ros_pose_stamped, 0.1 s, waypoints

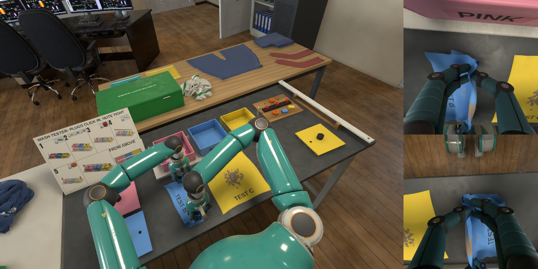R 334 -10 41, -1 0 -100, -1 100 0, 0, tips 0 -6 143, 12 7 145, -12 7 145. L 526 -9 40, 0 0 -100, 1 -100 0, 0, tips 0 6 143, 12 -8 145, -12 -8 146. Base. Camera -13 68 850, 66 -24 -71, -42 -90 -9
right_pose: {position: {x: 0.3344, y: -0.0098, z: 0.0410}, orientation: {x: 0.005, y: -1.000, z: -0.001, w: 0.006}}
right_gripper: {position: 0.0000}
right_thumb: {thumb_x: 0.0000, thumb_y: -0.0060, thumb_z: 0.1433}
right_index: {index_x: 0.0115, index_y: 0.0071, index_z: 0.1450}
right_middle: {middle_x: -0.0115, middle_y: 0.0068, middle_z: 0.1451}
left_pose: {position: {x: 0.5260, y: -0.0088, z: 0.0396}, orientation: {x: 1.000, y: 0.004, z: -0.002, w: 0.002}}
left_gripper: {position: 0.0000}
left_thumb: {thumb_x: 0.0000, thumb_y: 0.0059, thumb_z: 0.1433}
left_index: {index_x: 0.0115, index_y: -0.0076, index_z: 0.1451}
left_middle: {middle_x: -0.0115, middle_y: -0.0075, middle_z: 0.1457}
base: {forward: 0.0000, left: 0.0000, turn_left: 0.000}

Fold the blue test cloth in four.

right_pose: {position: {x: 0.3312, y: -0.0187, z: 0.0372}, orientation: {x: -0.003, y: -1.000, z: -0.001, w: 0.007}}
right_thumb: {thumb_x: 0.0000, thumb_y: -0.0004, thumb_z: 0.1409}
right_index: {index_x: 0.0115, index_y: 0.0030, index_z: 0.1436}
right_middle: {middle_x: -0.0115, middle_y: 0.0017, middle_z: 0.1429}
left_pose: {position: {x: 0.5223, y: -0.0167, z: 0.0367}, orientation: {x: 1.000, y: 0.004, z: 0.001, w: -0.001}}
left_gripper: {position: 0.0007}
left_thumb: {thumb_x: 0.0000, thumb_y: 0.0003, thumb_z: 0.1408}
left_index: {index_x: 0.0115, index_y: -0.0030, index_z: 0.1431}
left_middle: {middle_x: -0.0115, middle_y: -0.0016, middle_z: 0.1434}
base: {forward: 0.0003, left: 0.0001, turn_left: 0.000}
